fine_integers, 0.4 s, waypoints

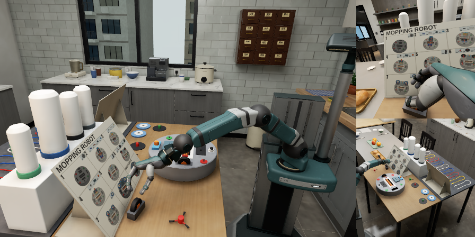R 603 -613 964, 74 -7 -67, -9 -100 0, 32, tips 15 23 124, 24 70 126, 6 70 125. Base. Camera 1182 -300 1495, -89 -25 -37, -28 96 2
60273,-61264,96413,28321,-1317,12529,3193,1508,2315,12403,2385,7003,12572,623,7013,12518,0,0,0

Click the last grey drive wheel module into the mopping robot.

60459,-61294,92464,28509,-1305,12368,3226,1520,2289,12406,2383,7010,12570,599,7018,12514,0,0,-1
